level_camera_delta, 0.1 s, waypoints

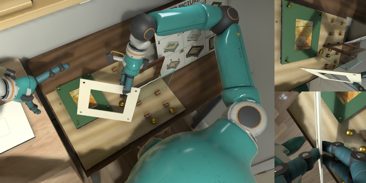R 29 699 391, -15 94 -31, 1 31 95, 0, tips 0 -7 144, 12 7 146, -12 6 146. L -207 706 384, 54 71 44, 56 -70 45, 126, tips 0 99 129, 12 -98 131, -12 -99 131. Base. Camera 1728, 9 87 48, 100 -10 0

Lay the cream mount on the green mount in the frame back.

R456508520475545505500t500523486i500481490m500480490 L527518520500500501500t500500500i500500500m500500500 B500500500
